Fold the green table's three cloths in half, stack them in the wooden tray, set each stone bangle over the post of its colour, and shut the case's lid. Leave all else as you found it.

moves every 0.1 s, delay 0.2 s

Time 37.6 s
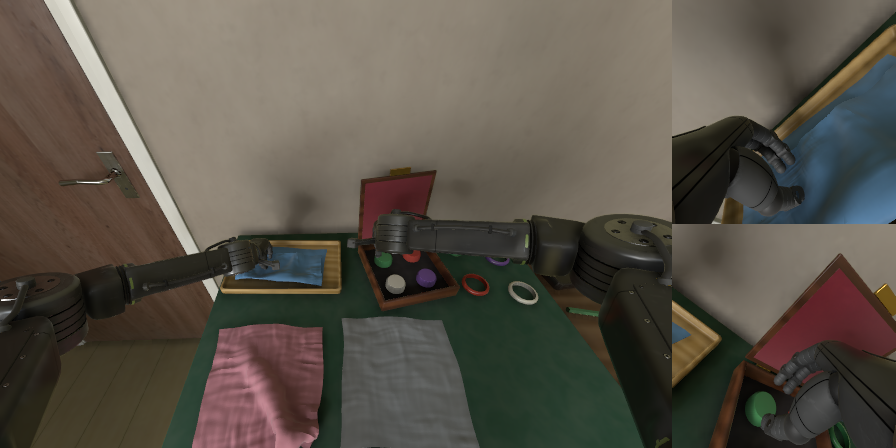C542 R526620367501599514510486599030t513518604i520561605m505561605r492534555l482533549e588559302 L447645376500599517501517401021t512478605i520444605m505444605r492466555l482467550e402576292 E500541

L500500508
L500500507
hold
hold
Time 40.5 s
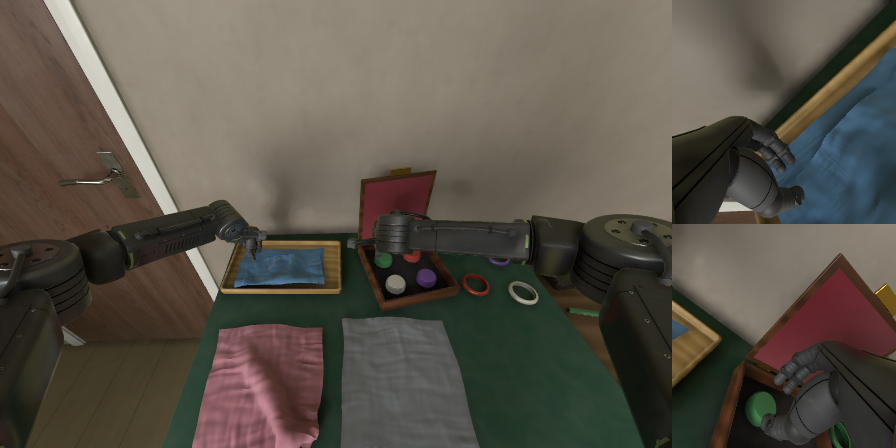C542 R526620367501599514510486599030t513518604i520561605m505561605r492534555l482533549e588559302 L440638377500599486500486401022t512478604i520444605m505444605r492466555l482467550e405566297 E500541

L517502505494499500500
L528504509491500500500
L533506511490500500500m500498500
L528509509491500500500
L519511505494500500500
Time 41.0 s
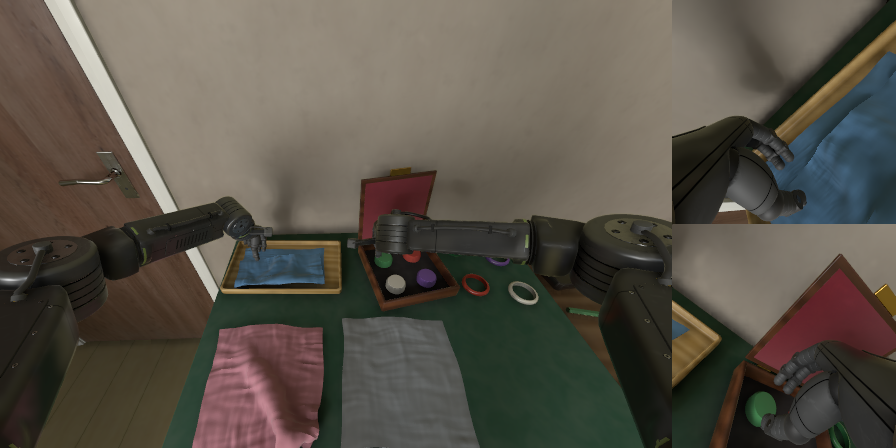C542 R526620367502599514510486599030t513518604i520561605m505561605r492534555l482533549e588559302 L444639379500598481501481402030t512482604i520439605m505439605r492466555l482467550e411567300 E500541

L509512501
L504511499
L501508496
L500504493
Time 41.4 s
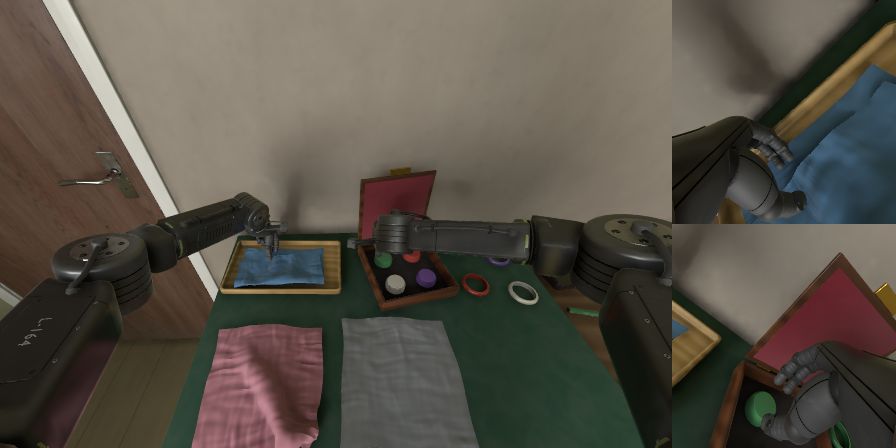C542 R526620367501599514510486599030t513518604i520561605m505561605r492534555l482533549e588559302 L451642381500596472500472404031t512483604i520439605m505438605r492466555l482467550e422570304 E500541

L500501490
L500499488
L500499488
L500499489
